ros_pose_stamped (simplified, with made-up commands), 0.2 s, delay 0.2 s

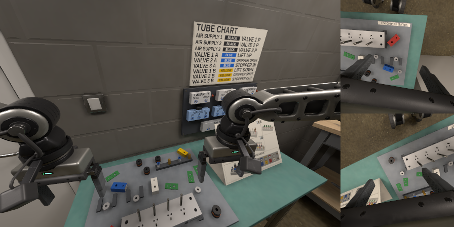R 331 -190 1079, 0 0 -100, 0 100 0, 110. L 331 190 1080, 0 0 -100, 0 100 0, 110. Base. Head -8 25. Camera 132 -13 1376, 90 -13 -42, -15 -99 0
right_pose: {position: {x: 0.3309, y: -0.1903, z: 1.0792}, orientation: {x: -0.002, y: -1.000, z: 0.000, w: 0.001}}
right_gripper: {position: 0.1100}
left_pose: {position: {x: 0.3315, y: 0.1900, z: 1.0798}, orientation: {x: 0.001, y: -1.000, z: 0.002, w: 0.001}}
left_gripper: {position: 0.1100}
base: {forward: 0.0000, left: 0.0000, turn_left: 0.000}
head: {pan: -0.147, tilt: 0.437}

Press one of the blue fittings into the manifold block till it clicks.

right_pose: {position: {x: 0.3298, y: -0.1904, z: 1.0793}, orientation: {x: -0.002, y: -1.000, z: 0.000, w: 0.000}}
left_pose: {position: {x: 0.3305, y: 0.1900, z: 1.0801}, orientation: {x: 0.001, y: -1.000, z: 0.002, w: 0.000}}
base: {forward: 0.0519, left: 0.0004, turn_left: 0.009}
